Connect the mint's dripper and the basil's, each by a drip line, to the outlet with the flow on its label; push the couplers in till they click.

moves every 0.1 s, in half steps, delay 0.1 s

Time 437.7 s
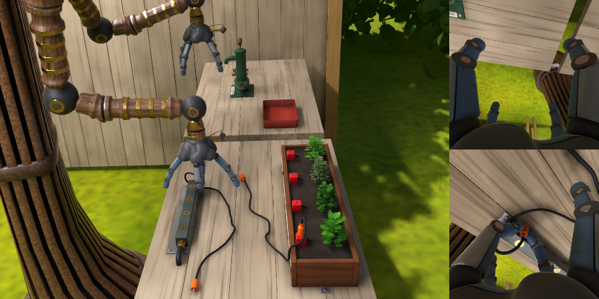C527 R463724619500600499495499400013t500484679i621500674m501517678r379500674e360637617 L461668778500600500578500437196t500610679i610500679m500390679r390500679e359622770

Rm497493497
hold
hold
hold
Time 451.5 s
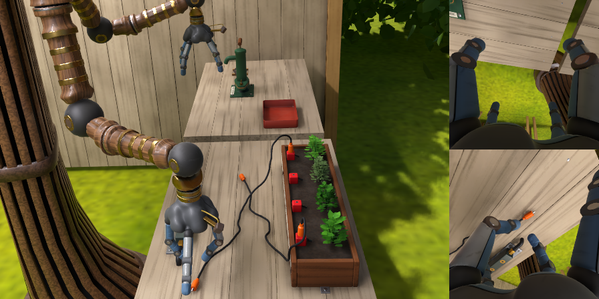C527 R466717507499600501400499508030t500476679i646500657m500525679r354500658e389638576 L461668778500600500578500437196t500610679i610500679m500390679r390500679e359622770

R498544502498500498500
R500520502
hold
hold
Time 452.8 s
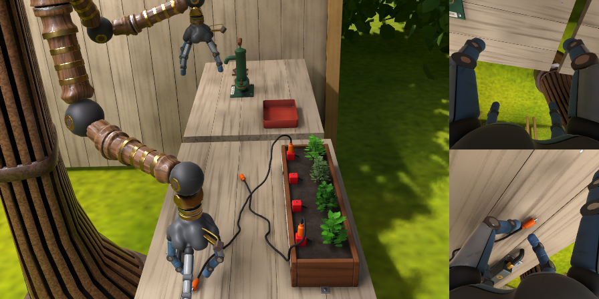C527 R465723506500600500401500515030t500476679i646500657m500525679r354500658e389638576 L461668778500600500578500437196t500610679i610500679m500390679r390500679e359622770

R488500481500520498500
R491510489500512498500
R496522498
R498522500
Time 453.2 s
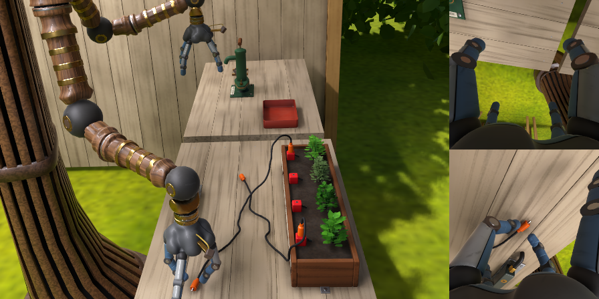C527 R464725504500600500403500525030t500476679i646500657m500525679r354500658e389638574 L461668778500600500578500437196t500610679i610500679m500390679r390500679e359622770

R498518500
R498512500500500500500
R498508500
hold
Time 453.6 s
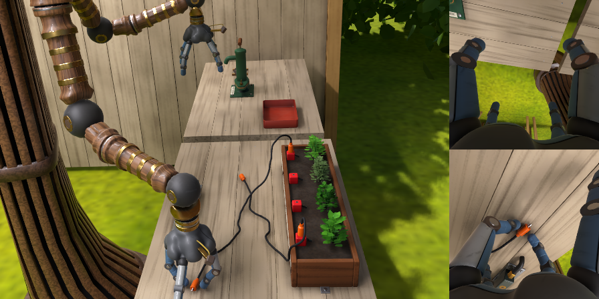C527 R464729504500600500403500525030t500476679i646500657m500525679r354500658e389638574 L461668778500600500578500437196t500610679i610500679m500390679r390500679e359622770

hold
Rt500503500m500497500
Rt500505500m500495500
Rt500505500m500494500
Rt500506500m500494500
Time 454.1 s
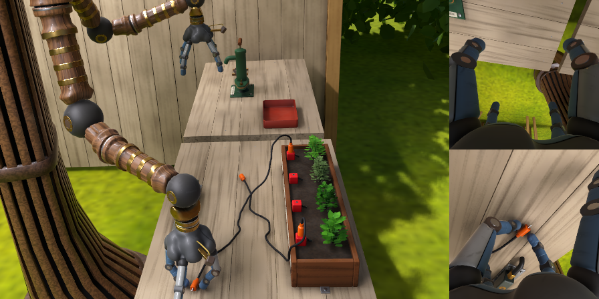C527 R464729504500600500403500525024t500479679i646500657m500522679r354500658e389638574 L461668778500600500578500437196t500610679i610500679m500390679r390500679e359622770

Rt500505500m500494500
Rt500506500m500494500
Rt500506499m500494499
Rt500503498i499500501m500495497r501500501
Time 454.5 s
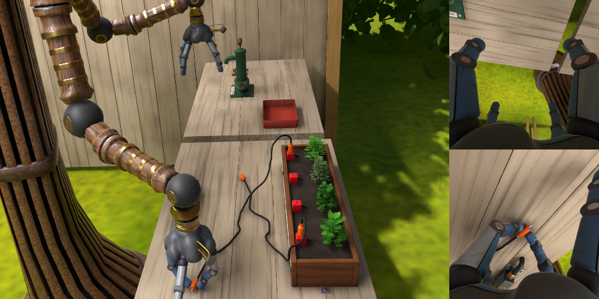C527 R464729504500600500403500525013t500485680i646500657m500518681r354500658e389638574 L461668778500600500578500437196t500610679i610500679m500390679r390500679e359622770

Rt500504496i495500504m500490493r507500506
Ri492500507
Rt500507497i492500507m500490495r508500506
Ri492500506r508500506
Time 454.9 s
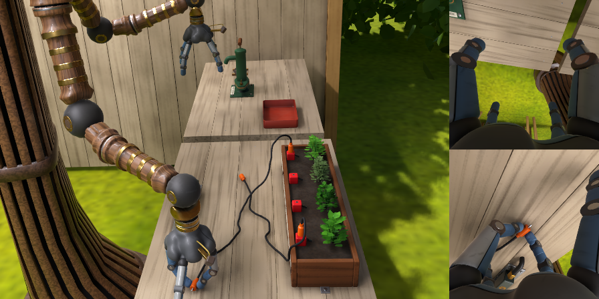C527 R464729504500600500403500525012t500484679i641500662m500516678r360500663e389638574 L461668778500600500578500437196t500610679i610500679m500390679r390500679e359622770

Ri494500505r508500506
Ri495500504r508500505
Ri494500504r508500505
R500496500i497500502r507500504
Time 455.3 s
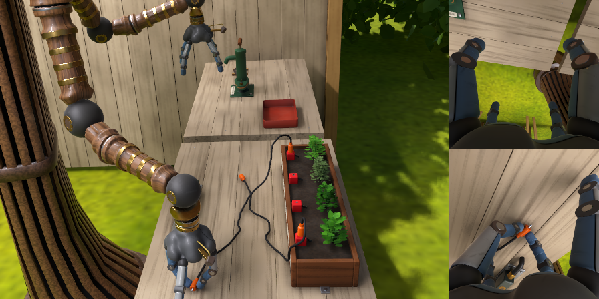C527 R464729504500600500403500525012t500485679i633500669m500517679r371500670e389638574 L461668778500600500578500437196t500610679i610500679m500390679r390500679e359622770

R500478500r508500504
R498458504
R496438518
R495426539500496500500
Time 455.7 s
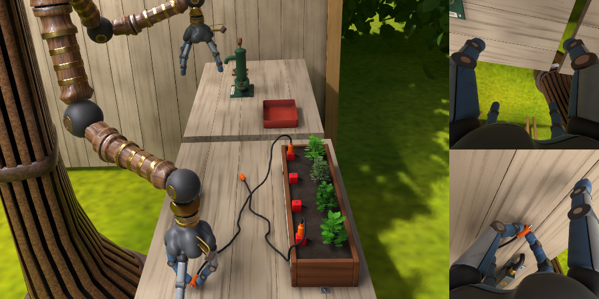C527 R464722504501600500403501525012t500485679i627500672m500517679r378500674e388639577 L461668778500600500578500437196t500610679i610500679m500390679r390500679e359622770

R496440571500476500500
R497464599500452502500
R495484603500438502500
R494494595502432502500
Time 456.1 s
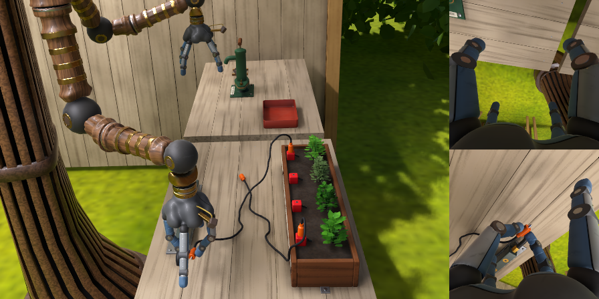C527 R464711521501600499400501500012t500485679i627500672m500517679r379500674e383641591 L461668778500600500578500437196t500610679i610500679m500390679r390500679e359622770

R495500585502430502500
R497500577500432500500
R497500575500432500500e482498546
R497500575502432502500e484496542
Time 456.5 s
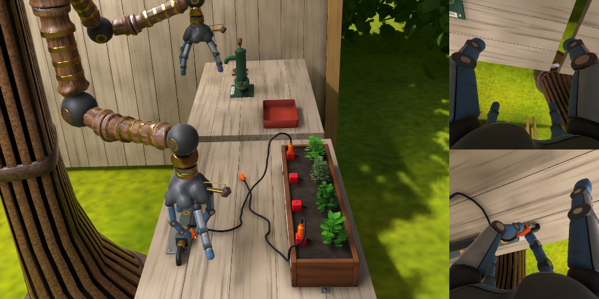C527 R463711542501600499418500443012t500485679i627500672m500517679r379500674e377640603 L461668778500600500578500437196t500610679i610500679m500390679r390500679e359622770

R497500575502432502500
R497500577500430500500
R495498581500432500500
R494498587502434500500
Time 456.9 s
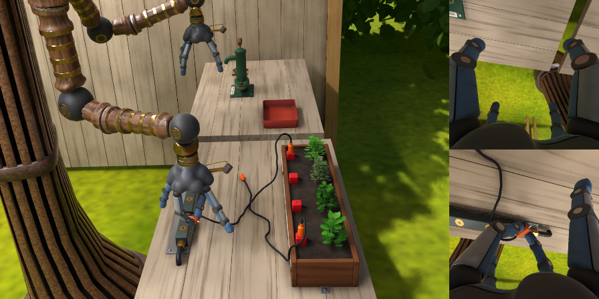C527 R462710560500600499459500409012t500485679i628500672m500517679r379500674e371639611 L461668778500600500578500437196t500610679i610500679m500390679r390500679e359622770

R496500591502440500500
R496502589500452500500
R496506569500472500500
R498510546
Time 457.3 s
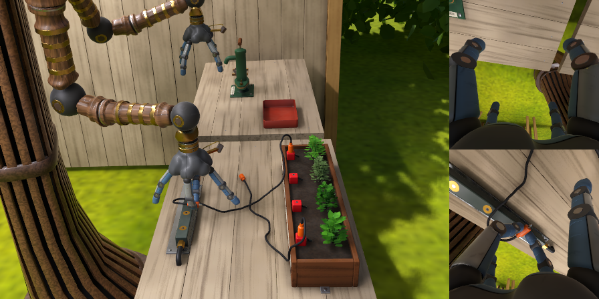C527 R462711577501600500493500400012t500485679i628500672m500517679r379500674e364638617 L461668778500600500578500437196t500610679i610500679m500390679r390500679e359622770

R500506520
R498502504
Re506500503
R498500496502500500500
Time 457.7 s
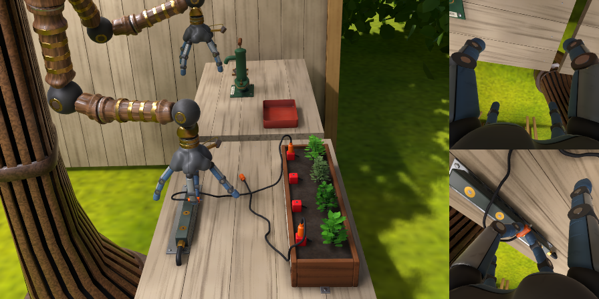C527 R462712582500600500495500400012t500485679i628500672m500517679r379500674e364637618 L461668778500600500578500437196t500610679i610500679m500390679r390500679e359622770

R498500498
R498502498
R498516498
R498530496
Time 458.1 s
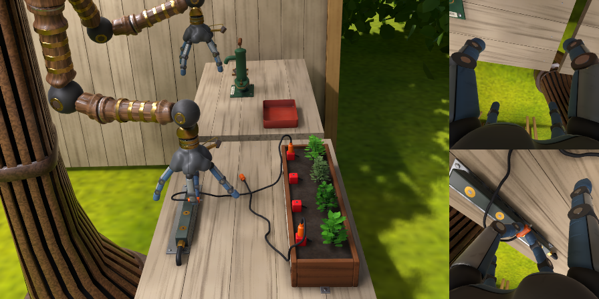C527 R462713582500600500495500400012t500485679i628500672m500517679r379500674e364637618 L461668778500600500578500437196t500610679i610500679m500390679r390500679e359622770

R498530496
R498524496
R500518498500500500500
R502514498
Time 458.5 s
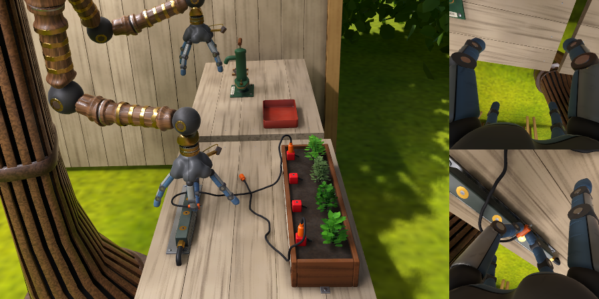C527 R461719581500600500495500400012t500485679i628500672m500517679r379500674e364638618 L461668778500600500578500437196t500610679i610500679m500390679r390500679e359622770

R502514498
R500514498
R498514498
R496514498
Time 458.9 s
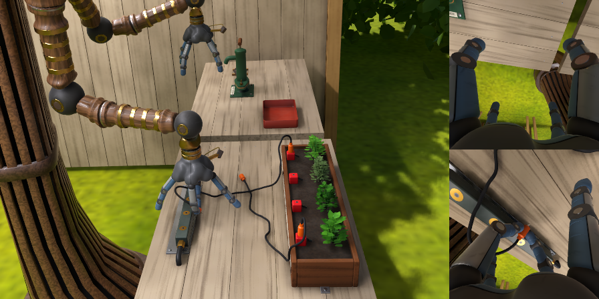C527 R462721581500600500495500400012t500485679i628500672m501517679r379500674e365638617 L461668778500600500578500437196t500610679i610500679m500390679r390500679e359622770

R494512499
R492510499
R490506499
R488504499i504500497m496490496
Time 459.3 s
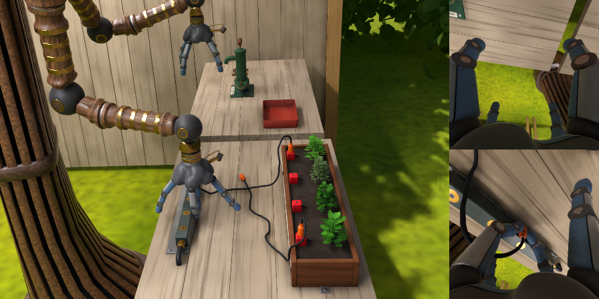C527 R462724581500600500495500400012t500485679i628500672m503516679r379500674e365638617 L461668778500600500578500437196t500610679i610500679m500390679r390500679e359622770

R486502497
R486500497m497489495
hold
hold
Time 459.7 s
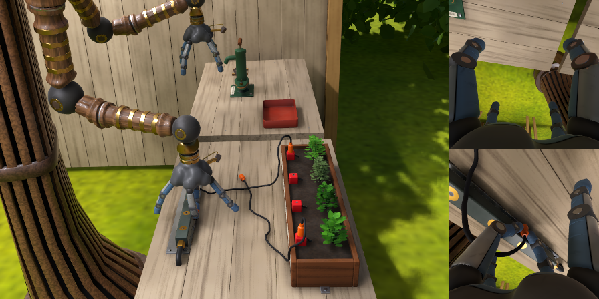C527 R461724581501600500495500400013t500485680i627500672m503517681r379500674e364638618 L461668778500600500578500437196t500610679i610500679m500390679r390500679e359622770

hold
Rt500512494i506500495m497482490r498500499
R492500499500500502500t500519489m497472483
R498500498t500522486i505500497m497468478r501500501
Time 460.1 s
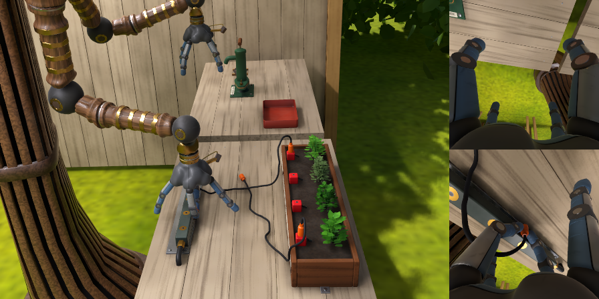C527 R461724581501600500494500400012t500485680i627500672m503517680r378500673e364638618 L461668778500600500578500437196t500610679i610500679m500390679r390500679e359622770

R506498497t500522486i503500498r504500502
R510490497m497468478r505500503
R512480495t500519488i501500499m497471481r505500503
R508460495t500516491i501500499m497476486r504500502
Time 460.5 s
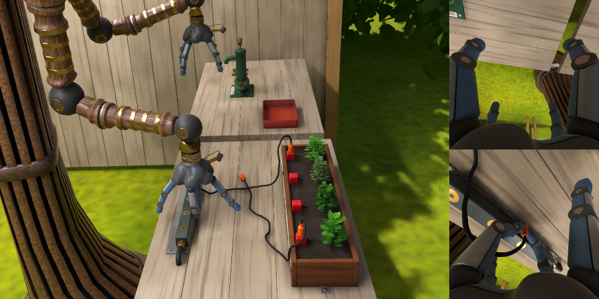C527 R463722581500600500494500400011t500486679i627500672m503516680r382500676e365638616 L460668778500600500578500437196t500610679i610500679m500390679r390500679e359622770

R499442490
R482440459t500517490m497475484
R468450429500500502500t500519489m497472482e506500499
R462470413t500521487m497469479e512502495
